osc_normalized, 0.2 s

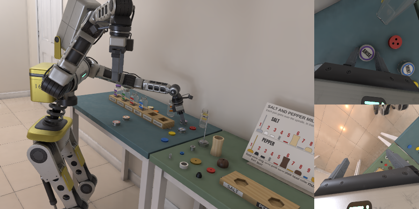R 331 -440 441, 0 0 -100, 0 100 0, 110. L 669 269 16, 38 0 -93, 0 -100 0, 45. Base. Camera 441 -1345 644, 3 95 -32, 100 0 10

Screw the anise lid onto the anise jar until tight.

[0.000, 0.000, 0.000, 0.000, 0.000, 0.000, -1.00, 0.002, 0.000, 0.020, 0.000, 0.000, 0.006, 0.37, 0.000, 0.000, 0.000]
